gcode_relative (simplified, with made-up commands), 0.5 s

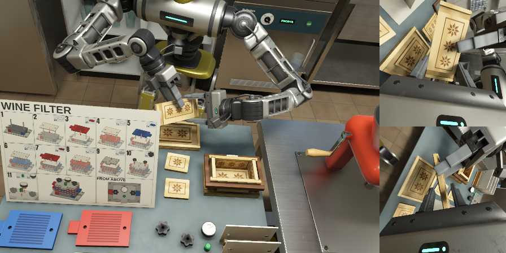R 376 84 189, 12 58 -81, 44 70 57, 38. L 359 128 161, -17 -87 -46, -51 -32 80, 65. Base. Camera 1053 222 883, -65 -8 -76, -25 96 12

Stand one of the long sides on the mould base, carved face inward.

T1 G91 G1 X-0.2 Y0.3 Z-0.2 A0.0 B0.0 C0.0 S0.0
T2 G91 G1 X0.0 Y0.0 Z0.0 A0.0 B0.0 C0.0 S55.4
